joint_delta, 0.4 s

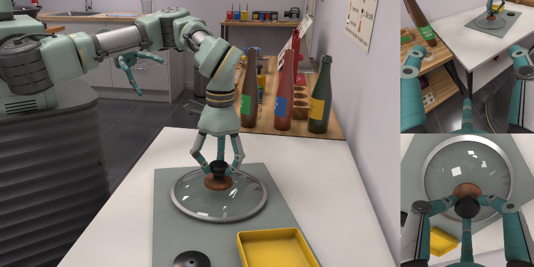R joints 100 -7 96 112 53 99 56, 368 -478 84, 0 0 -100, 98 -18 0, 39, tips 0 -27 146, 24 15 146, -25 13 146. L joints 37 46 -24 128 -106 74 -104, 427 87 162, 20 -89 -40, -83 -37 42, 142, tips 0 82 147, 71 -41 147, -71 -41 147. Torso joints 293. Camera -29 -1051 476, 47 78 -41, 85 -52 -1

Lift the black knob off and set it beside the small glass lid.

R592517597501501351001485t500512496i486491494m516492493 L501500501501500501501500
